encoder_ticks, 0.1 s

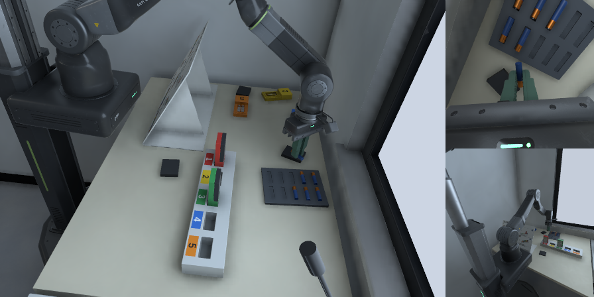R joints -2 68 59 0 53 49, 701 -45 67, 0 0 -100, -73 -68 0, 9. Torso joints 536. Base. Camera 593 -806 675, -11 76 -64, 98 19 5
2027,2817,2719,2047,2656,2606,9,536,0,0,2048

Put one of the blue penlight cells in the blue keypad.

1992,2817,2716,2046,2660,2413,0,536,0,0,2048
